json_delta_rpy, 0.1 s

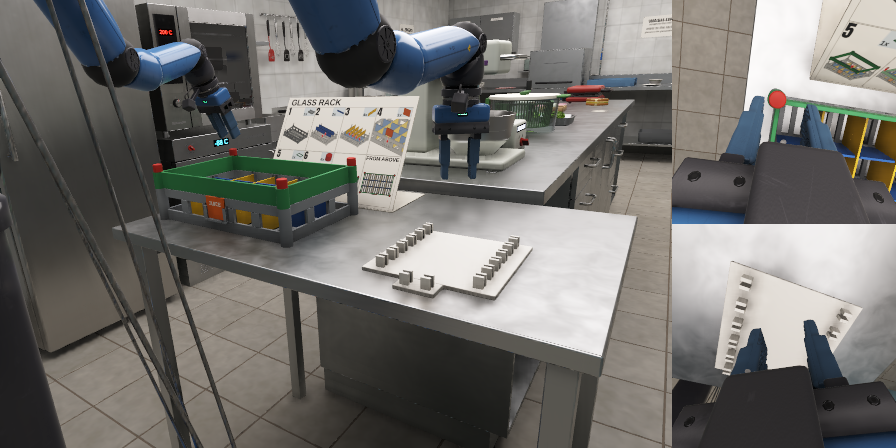R 603 -250 141, -1 0 -100, 49 -87 0, 40. L 668 433 186, 41 -1 -91, -2 -100 0, 40. Base. Camera -229 -553 327, 78 55 -31, 57 -82 -5

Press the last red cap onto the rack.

{"right": {"grip": 0.43}, "left": {"position": {"x": -20.4, "y": -8.1, "z": 4.8}}}
